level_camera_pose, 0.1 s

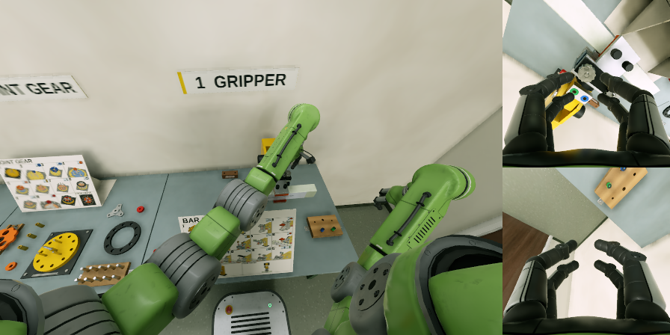R 488 546 286, 24 94 24, -71 0 71, 24, tips 19 -20 147, 18 20 147, -18 20 147, -18 -20 146. L 140 532 459, -5 100 8, -72 2 -70, 39, tips 19 28 146, 18 -27 146, -18 -27 146, -18 27 146. Base. Camera 1611, 0 76 65, 100 0 0
R622637321524594524429500571024t500500500i500500500m500500500r500500500 L535633365495600508428502430039t500500500i500500500m500500500r500500500 B500500500

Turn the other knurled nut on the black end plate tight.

Ri500501500m500499500r500501500 L534633363493600505472503404039m500501500
